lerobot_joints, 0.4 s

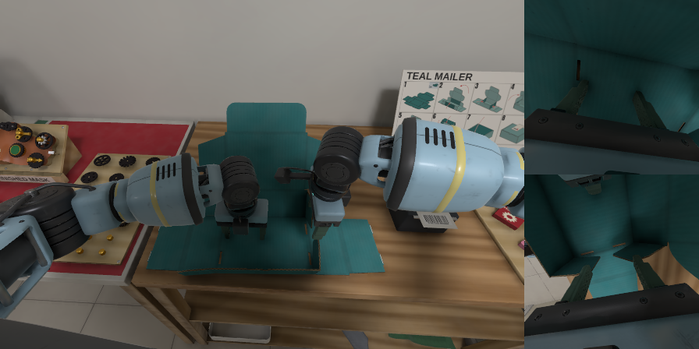R joints 109 22 -98 98 79 -78 -21, 491 -58 898, 11 2 -99, 98 15 11, 70. L joints 83 27 -78 97 62 -90 74, 475 105 815, 4 0 -100, 11 -99 0, 76. Torso joints 443. Base. Head 9 46. Camera 169 12 1357, 69 11 -72, 16 -99 0
{"right_j1.pos": 108.5, "right_j2.pos": 22.2, "right_j3.pos": -97.9, "right_j4.pos": 97.8, "right_j5.pos": 79.5, "right_j6.pos": -78.5, "right_j7.pos": -21.2, "right_grip.pos": 63, "left_j1.pos": 83.0, "left_j2.pos": 27.0, "left_j3.pos": -78.4, "left_j4.pos": 97.0, "left_j5.pos": 62.0, "left_j6.pos": -90.0, "left_j7.pos": 73.7, "left_grip.pos": 69, "t1.pos": 442.9, "forward.pos": 0.0, "left.pos": 0.0, "turn_left.pos": 0.0, "pan.pos": 9.0, "tilt.pos": 46.1}

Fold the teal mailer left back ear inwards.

{"right_j1.pos": 107.1, "right_j2.pos": 21.7, "right_j3.pos": -100.0, "right_j4.pos": 97.2, "right_j5.pos": 78.8, "right_j6.pos": -76.8, "right_j7.pos": -21.0, "right_grip.pos": 29, "left_j1.pos": 81.7, "left_j2.pos": 34.6, "left_j3.pos": -74.3, "left_j4.pos": 104.1, "left_j5.pos": 64.0, "left_j6.pos": -87.1, "left_j7.pos": 74.2, "left_grip.pos": 49, "t1.pos": 443.0, "forward.pos": 0.1, "left.pos": 0.0, "turn_left.pos": 0.0, "pan.pos": 9.0, "tilt.pos": 46.1}
